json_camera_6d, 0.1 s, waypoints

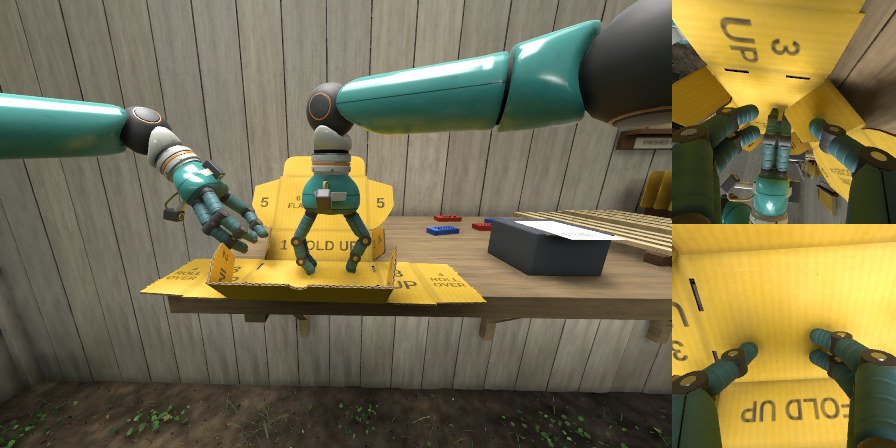R -9 66 378, -1 97 24, -100 -2 5, 50, tips 0 -34 145, 12 33 147, -12 33 147. L -142 18 381, 70 71 9, 5 -17 98, 48, tips 0 33 145, 12 -32 147, -12 -31 147. Base. Head 3 14. Camera 173, 0 -97 -24
{"right": {"position": [-0.009, 0.066, 0.378], "rotation": [-0.052, 0.236, -0.970, -0.999, -0.022, 0.048], "gripper": 0.050, "thumb": [0.000, -0.034, 0.145], "index": [0.012, 0.033, 0.147], "middle": [-0.012, 0.033, 0.147]}, "left": {"position": [-0.142, 0.018, 0.381], "rotation": [-0.714, 0.683, 0.155, 0.050, -0.172, 0.984], "gripper": 0.048, "thumb": [0.000, 0.033, 0.145], "index": [0.012, -0.032, 0.147], "middle": [-0.012, -0.031, 0.147]}, "base": [0.000, 0.000, 0.000], "head": [0.054, 0.240]}

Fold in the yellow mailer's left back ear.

{"right": {"position": [-0.008, 0.078, 0.381], "rotation": [-0.052, 0.231, -0.972, -0.999, -0.017, 0.050], "gripper": 0.051, "thumb": [0.000, -0.032, 0.146], "index": [0.012, 0.035, 0.148], "middle": [-0.012, 0.037, 0.148]}, "left": {"position": [-0.104, 0.030, 0.400], "rotation": [-0.712, 0.684, 0.156, 0.052, -0.170, 0.984], "gripper": 0.048, "thumb": [0.000, 0.033, 0.146], "index": [0.012, -0.033, 0.147], "middle": [-0.012, -0.031, 0.147]}, "base": [0.000, 0.000, 0.000], "head": [0.061, 0.240]}
